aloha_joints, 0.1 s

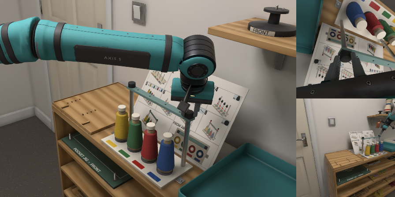R joints 60 10 84 26 83 -85, 502 -568 221, 40 16 -90, -38 93 0, 26. Camera -221 -841 648, 77 44 -46, 52 -86 4
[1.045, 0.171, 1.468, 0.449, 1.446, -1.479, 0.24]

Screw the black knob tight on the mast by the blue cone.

[1.038, 0.146, 1.500, 0.437, 1.372, -1.336, 0.14]
